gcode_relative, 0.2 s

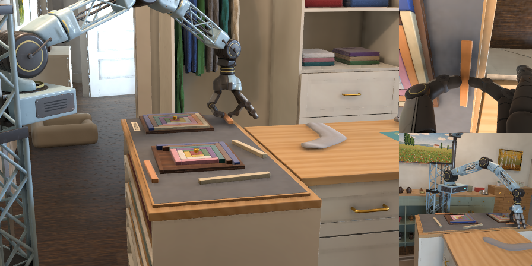R 911 -154 38, 0 0 -100, 76 -65 0, 13, tips 0 -20 158, 30 114 166, 0 16 160, -30 114 165. Base. Camera -916 -1480 575, 75 60 -26, 63 -78 0

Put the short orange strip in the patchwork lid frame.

G91 G1 X-12.4 Y-6.1 Z15.7 A0.2 B0.1 C-2.1 S0.0
M100 (index) 0.0 -2.1 1.0
M100 (ring) 0.0 -3.4 1.8
